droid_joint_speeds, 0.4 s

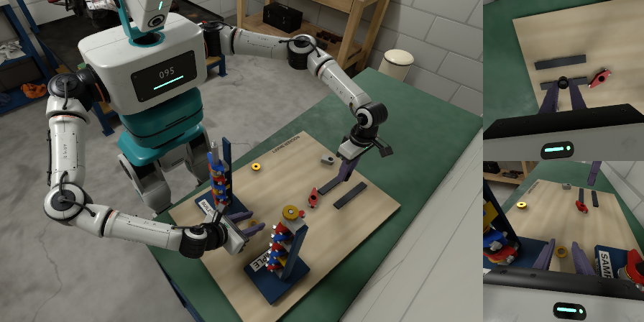R joints 69 31 -88 71 -50 48 -76, 537 7 39, 0 82 -58, 100 0 0, 43. L joints 95 30 -110 45 -74 81 9, 623 335 84, 1 0 -100, -6 -100 0, 25. Torso joints 380. Base. Camera 832 -311 835, -49 43 -76, 66 76 1

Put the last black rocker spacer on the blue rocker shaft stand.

[0.00, 0.00, 0.00, 0.00, 0.00, 0.00, 0.00, 0.66, 0.47, 0.12, 0.03, 0.82, 0.06, 0.24, -0.21, 1.00, 0.000, 0.000, 0.000, 0.000]
